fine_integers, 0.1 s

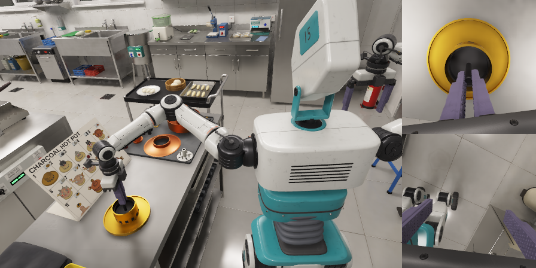R 299 -310 330, 0 0 -100, 0 -100 0, 128. L 82 686 103, 0 1 -100, 100 3 0, 11. Base. Camera -570 290 859, 82 6 -57, 2 -100 -8
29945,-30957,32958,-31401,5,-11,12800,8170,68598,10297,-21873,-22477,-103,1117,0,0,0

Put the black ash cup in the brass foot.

29946,-30982,32949,-31398,5,-11,12800,8151,68586,9906,-21866,-22468,-110,0,-6,4,-3
